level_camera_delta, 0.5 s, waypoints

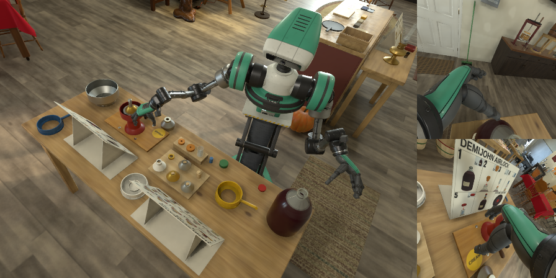R -251 985 965, -1 100 5, -100 -1 -2, 81, tips 15 -1 125, 24 95 125, 6 95 125, -10 40 65, -21 39 59. L 614 842 530, -38 59 -71, -88 0 48, 96, tips 15 12 123, 21 -106 124, 4 -106 125, -13 -107 122, -28 -104 102. Base. Camera 1182, 7 74 67, 100 -9 0

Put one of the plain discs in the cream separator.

R655579406495486499502t500499500i500500500m500501500r500500501l500500501 L500500500500500500500 B500500500
